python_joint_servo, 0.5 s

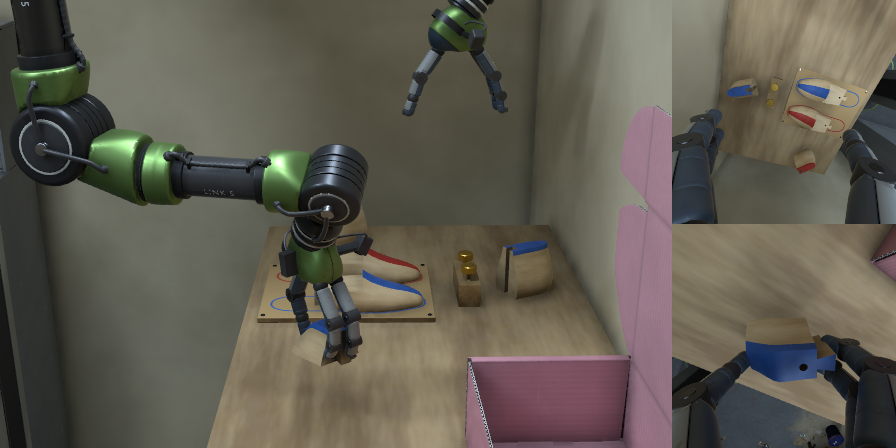R joints 22 -4 93 29 -112 49, 402 -299 108, 8 -4 -100, 39 -92 7, 66, tips 0 -43 145, 12 47 147, -12 32 146. L joints -18 73 3 13 -115 19, 671 7 339, -1 0 -100, -100 0 1, 126, tips 0 75 145, 12 -74 147, -12 -74 147. Torso joints 816. Base. Camera 230 -1403 669, 16 93 -34, 98 -18 -2
right.servo_j([0.384, -0.066, 1.617, 0.502, -1.947, 0.852])
right.gripper.move(0.066)
right.move_thumb(0.000, -0.043, 0.145)
right.move_index(0.012, 0.047, 0.147)
right.move_middle(-0.012, 0.032, 0.146)
left.servo_j([-0.313, 1.269, 0.060, 0.218, -1.999, 0.335])
left.gripper.move(0.126)
left.move_thumb(0.000, 0.075, 0.145)
left.move_index(0.012, -0.074, 0.147)
left.move_middle(-0.012, -0.074, 0.147)
torso.move(0.816)
base.move(0.000, 0.000, 0.000)

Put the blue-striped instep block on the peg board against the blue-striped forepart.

right.servo_j([0.118, -0.198, 1.843, -0.003, -1.947, -0.021])
right.gripper.move(0.051)
right.move_thumb(0.000, -0.017, 0.140)
right.move_index(0.012, 0.023, 0.144)
right.move_middle(-0.012, 0.009, 0.140)
left.servo_j([-0.313, 1.261, 0.077, 0.219, -2.007, 0.337])
